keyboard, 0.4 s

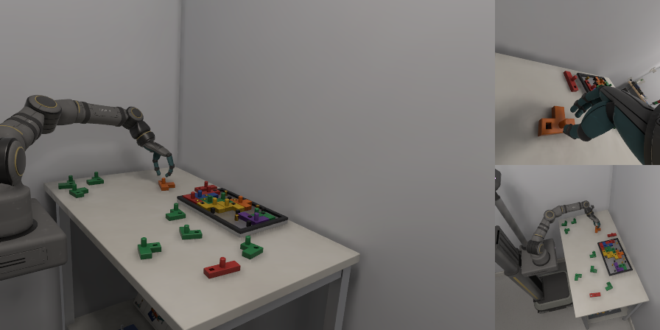R -266 382 1304, 8 100 -2, 94 -8 -33, 23, tips 13 22 105, 20 57 106, 6 57 106. Base. Camera 435, 2 25 97, 100 -7 0

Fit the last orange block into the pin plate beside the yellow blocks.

> f16 x11 thumb 0 6 0 index 0 -6 0 middle 0 -6 0
